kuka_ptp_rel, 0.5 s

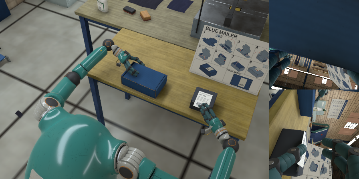R joints 16 77 20 93 160 -51 -93, 547 -384 903, 60 80 -4, -10 13 99, 28, tips 0 -23 145, 12 22 147, -12 22 147. L joints 88 42 -17 67 -76 81 47, 657 57 876, 3 -90 -44, 96 15 -23, 92, tips 0 55 145, 12 -55 146, -12 -53 147. Torso joints 300. Base. Camera -284 -489 1976, 55 34 -77, 51 -86 -1

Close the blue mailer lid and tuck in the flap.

R: PTP_REL {A1 -1.59, A2 -4.83, A3 3.85, A4 -0.08, A5 -2.87, A6 0.53, A7 8.57}
R: GRIP(28.3)
L: PTP_REL {A1 0.04, A2 0.00, A3 -0.02, A4 0.02, A5 -0.02, A6 -0.01, A7 0.05}
L: GRIP(90.9)
